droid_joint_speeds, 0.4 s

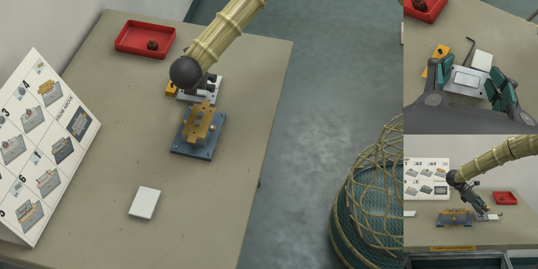R joints 122 -3 31 69 127 94 148, 846 -85 58, -19 -64 -75, -96 29 -1, 76. Torso joints 504. Camera 931 1039 1132, -6 -65 -76, -100 8 0

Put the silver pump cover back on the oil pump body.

[-0.03, -0.01, -0.01, 0.00, -0.01, -0.02, 0.01, 0.32, 0.000]
